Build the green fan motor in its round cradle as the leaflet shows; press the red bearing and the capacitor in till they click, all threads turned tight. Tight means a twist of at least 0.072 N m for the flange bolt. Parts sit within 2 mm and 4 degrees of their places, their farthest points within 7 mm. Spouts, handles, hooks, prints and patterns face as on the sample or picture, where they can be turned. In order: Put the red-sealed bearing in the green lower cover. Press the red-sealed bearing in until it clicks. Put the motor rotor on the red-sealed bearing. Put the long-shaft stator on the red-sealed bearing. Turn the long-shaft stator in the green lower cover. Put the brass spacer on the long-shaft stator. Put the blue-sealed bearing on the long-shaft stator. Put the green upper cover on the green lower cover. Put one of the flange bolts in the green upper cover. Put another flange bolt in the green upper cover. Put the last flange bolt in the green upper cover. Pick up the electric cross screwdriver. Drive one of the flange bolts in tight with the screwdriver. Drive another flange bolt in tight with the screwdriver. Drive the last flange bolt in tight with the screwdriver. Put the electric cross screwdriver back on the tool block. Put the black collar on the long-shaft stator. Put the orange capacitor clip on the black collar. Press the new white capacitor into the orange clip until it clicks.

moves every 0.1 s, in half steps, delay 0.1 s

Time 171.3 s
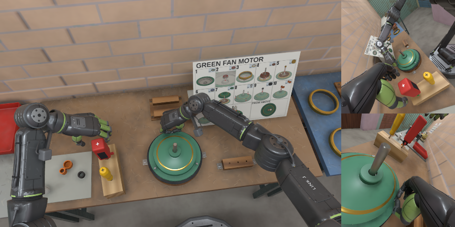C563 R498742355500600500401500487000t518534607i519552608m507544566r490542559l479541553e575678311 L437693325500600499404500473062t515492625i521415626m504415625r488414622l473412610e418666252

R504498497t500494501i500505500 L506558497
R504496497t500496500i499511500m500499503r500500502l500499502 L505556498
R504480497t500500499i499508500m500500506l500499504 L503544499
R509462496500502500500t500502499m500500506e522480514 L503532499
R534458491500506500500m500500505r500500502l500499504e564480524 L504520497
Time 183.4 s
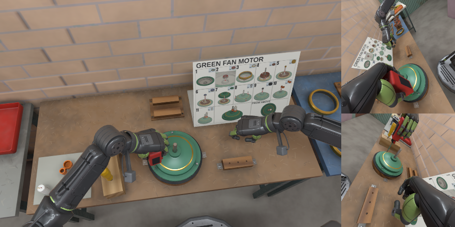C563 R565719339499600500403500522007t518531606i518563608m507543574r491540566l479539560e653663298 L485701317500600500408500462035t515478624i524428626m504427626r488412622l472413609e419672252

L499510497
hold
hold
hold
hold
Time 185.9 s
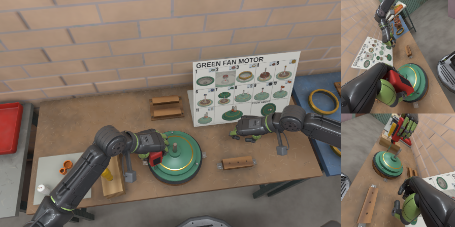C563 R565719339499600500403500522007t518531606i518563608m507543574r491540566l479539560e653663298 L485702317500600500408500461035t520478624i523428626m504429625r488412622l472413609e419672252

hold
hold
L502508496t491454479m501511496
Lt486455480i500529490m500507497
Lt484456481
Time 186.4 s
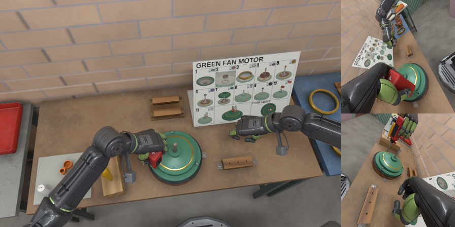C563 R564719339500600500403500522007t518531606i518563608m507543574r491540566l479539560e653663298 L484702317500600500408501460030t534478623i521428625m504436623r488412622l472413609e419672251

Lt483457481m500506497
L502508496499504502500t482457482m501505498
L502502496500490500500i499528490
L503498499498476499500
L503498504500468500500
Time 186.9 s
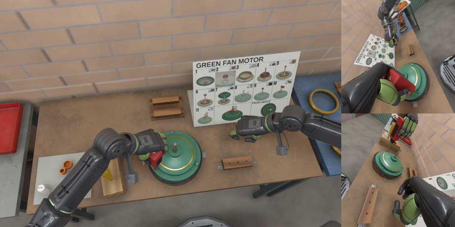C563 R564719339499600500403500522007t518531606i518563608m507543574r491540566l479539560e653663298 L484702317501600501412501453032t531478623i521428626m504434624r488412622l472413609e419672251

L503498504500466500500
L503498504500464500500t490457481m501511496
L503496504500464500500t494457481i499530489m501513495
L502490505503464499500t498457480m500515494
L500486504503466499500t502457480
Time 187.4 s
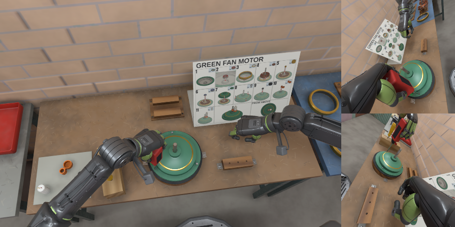C563 R564719339500600500403500522007t518531606i518563608m507543574r491540566l479539560e653663298 L484702318500600499433499426035t519478624i523427626m504428626r488412622l472413609e418671249

L501486503503478499500t505456480
L503492499
hold
L502496496501502498500
hold
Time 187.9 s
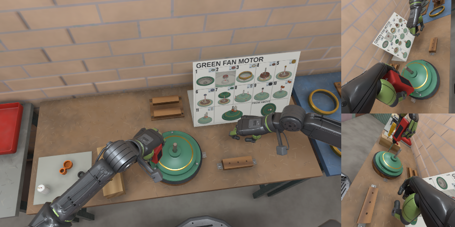C563 R565719339500600500403500522007t518531606i518563608m507543574r491540566l479539560e653663298 L484701319500600500443500418035t519478624i523427626m504428626r488412622l472413609e418671249

hold
L501486498
L501474498
L505462498500504500500
L513454498500512500500
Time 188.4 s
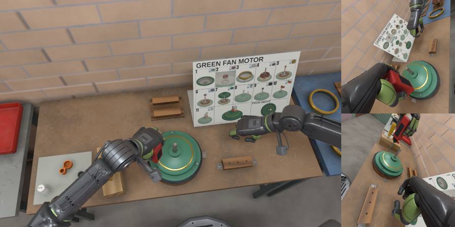C563 R564719339500600500403500522007t518531606i518563608m507543574r491540566l479539560e653663298 L484698319501600500442501418035t519478624i523427626m504428626r488412622l472413609e418670249

L538452500499520502500
L569456502499524502500e533498576
L592472505500528500500e545502587
L601488505500530500500
L605500503500530500500
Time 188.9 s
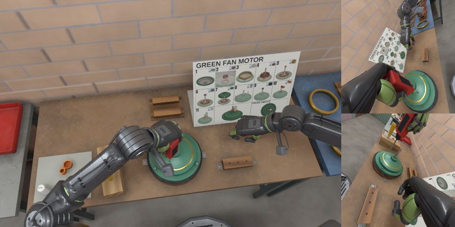C563 R564719339500600500403500522007t518531606i518563608m507543574r491540566l479539560e653663298 L500689320500600500426500432035t519478624i523427626m504428626r488412622l472413609e424669263

L602506504501530498500
L589512502501526498500
L573516502502522501500
L545518501502514501500
L522520498501508498500
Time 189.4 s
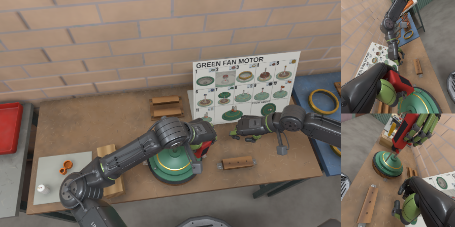C563 R565719339499600500403500522007t518531606i518563608m507543574r491540566l479539560e653663298 L524692322499600500412499452035t519478624i523427626m504428626r488412622l472413609e439673281

L505518498
L501512498
L499506497
hold
L499496497
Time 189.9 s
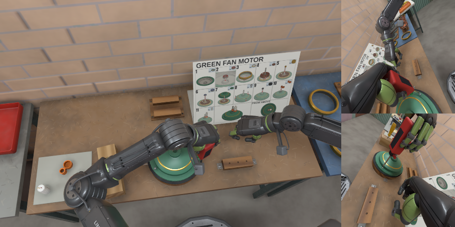C563 R565719339499600500403500522007t518531606i518563608m507543574r491540566l479539560e653663298 L526697322500600500411500454035t519478624i523427626m504428626r488412622l472413609e441676282

R499498497
hold
hold
L496496498
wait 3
L498502499
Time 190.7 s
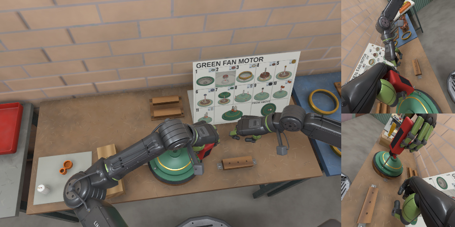C563 R565719339499600500403499522007t518531606i518563608m507543574r491540566l479539560e653663298 L525697322500600500411500454035t519478624i523427626m504428626r488412622l472413609e441676282

L496506500
L496508500
L496506498
hold
L499498497
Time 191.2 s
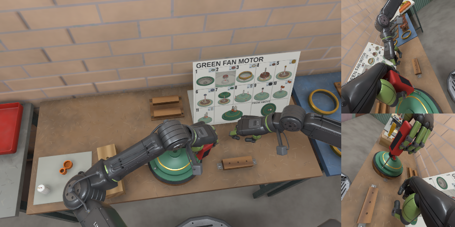C563 R565719339499600500403499522007t518531606i518563608m507543574r491540566l479539560e653663298 L525699322500600500411500454035t519478624i523427626m504428626r488412622l472413609e440677281

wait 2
L499498497
L499502497
L499506497
L501508498
L500508500
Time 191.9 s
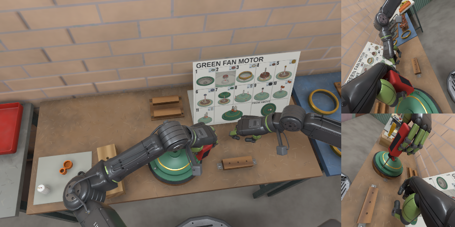C563 R565719339499600500403499522007t518531606i518563608m507543574r491540566l479539560e653663298 L524701322500600500411500454035t519478624i523427626m504428626r488412622l472413609e440678280

L498506499
L499506497
hold
hold
hold
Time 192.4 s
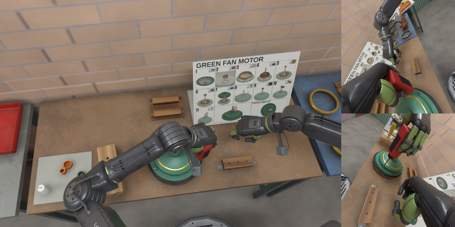C563 R565719339499600500403499522007t518531606i518563608m507543574r491540566l479539560e653663298 L525701322501600500411501454035t519478624i523427626m504428626r488412622l472413609e440679280

L499508497
hold
L497510496
hold
hold
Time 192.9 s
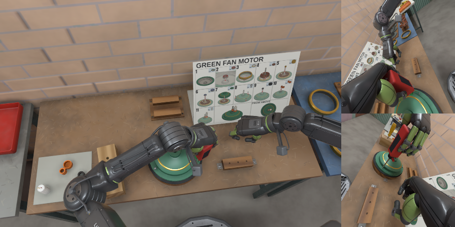C563 R565719339499600500403499522007t518531606i518563608m507543574r491540566l479539560e653663298 L525701322501600500411501454035t520478624i523427626m504428626r488412622l472413609e440679280

hold
hold
hold
hold
L499510497
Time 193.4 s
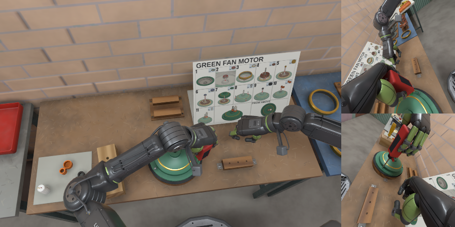C563 R565719339499600500403499522007t518531606i518563608m507543574r491540566l479539560e653663298 L525702322501600500411501454035t520478624i523427626m504428626r488412622l472413609e440679280

hold
hold
L497510496
hold
hold
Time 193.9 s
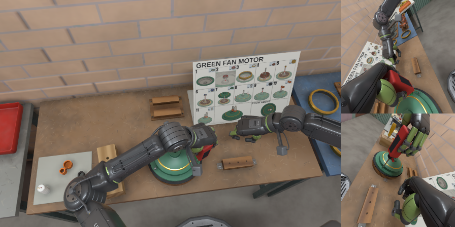C563 R565719339499600500403499522007t518531606i518563608m507543574r491540566l479539560e653663298 L525702322500600500411501454035t520478624i523427626m504428626r488412622l472413609e440679280

hold
hold
hold
hold
L497510496
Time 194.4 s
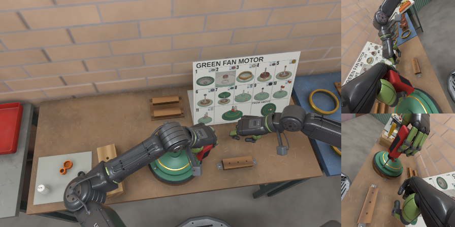C563 R565719339499600500403499522007t518531606i518563608m507543574r491540566l479539560e653663298 L525702322500600500411501454035t520478624i523427626m504428626r488412622l472413609e440679280

hold
hold
hold
hold
L499510497
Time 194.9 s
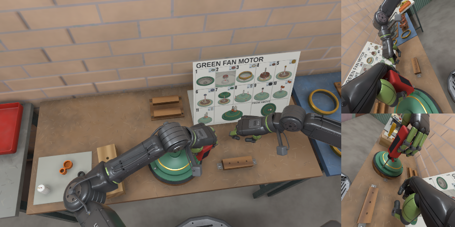C563 R565719339499600500403499522007t518531606i518563608m507543574r491540566l479539560e653663298 L525702322501600500411501454035t520478624i523427626m504428626r488412622l472413609e440679280

hold
hold
hold
hold
L497510496
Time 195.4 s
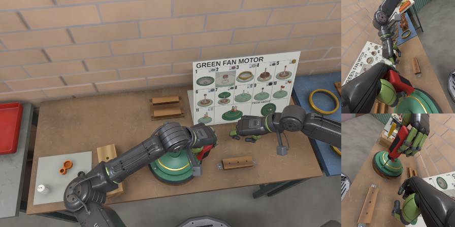C563 R565719339499600500403499522007t518531606i518563608m507543574r491540566l479539560e653663298 L525702322500600500411501454035t520478624i523427626m504428626r488412622l472413609e440679280

hold
hold
hold
hold
hold
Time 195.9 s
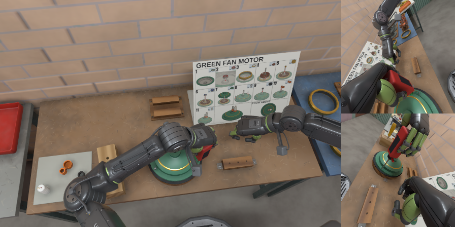C563 R565719339499600500403499522007t518531606i518563608m507543574r491540566l479539560e653663298 L525702322501600500411501454035t520478624i523427626m504428626r488412622l472413609e440679280

L499510497
hold
hold
hold
hold
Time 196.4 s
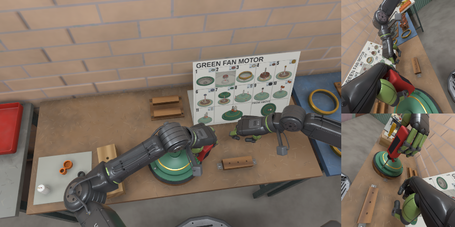C563 R565719339499600500403499522007t518531606i518563608m507543574r491540566l479539560e653663298 L525703323500600500412501453034t526477624i522427626m503431625r488412622l472413609e440679280

hold
hold
Lt491457481m501510496
Lt487458482i500529490m501507497
Lt484460484i500528491m500504499
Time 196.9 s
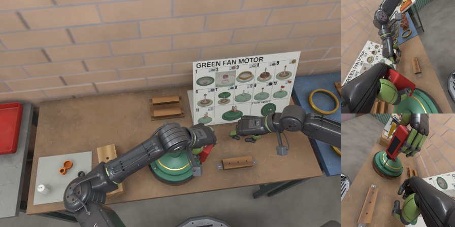C563 R565719339499600500403500522007t518531606i518563608m507543574r491540566l479539560e653663298 L525703322501600500412501452029t537476622i520428625m503437623r488412622l472413609e440679280

L499508497499506502500t481461485i501527491m500503499
Lt480461485i501526491m500502499
hold
L499506497499502502500
L499504497500490500500
